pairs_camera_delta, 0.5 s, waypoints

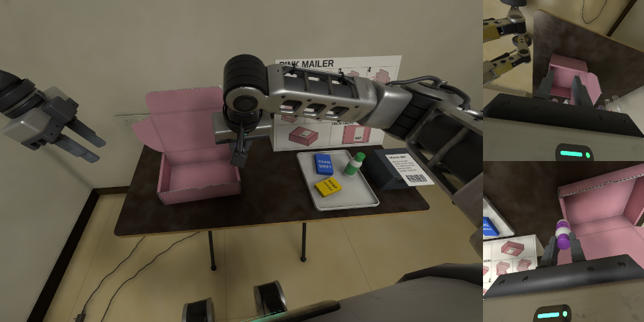R -5 -36 462, -5 35 94, -99 14 -10, 23. L -324 -26 411, 33 56 76, -17 -75 64, 36. Base. Head -12 50. Camera 509, 0 -64 -77

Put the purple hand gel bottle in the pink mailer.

R: position x=-136 y=-9 z=+22 rotation rx=+8.4 ry=-1.5 rz=+1.2 grip=-3 | L: position x=+0 y=+0 z=+0 rotation rx=+0.0 ry=+0.1 rz=+0.0 | base forward=+0 left=+0 turn_left=+0.0
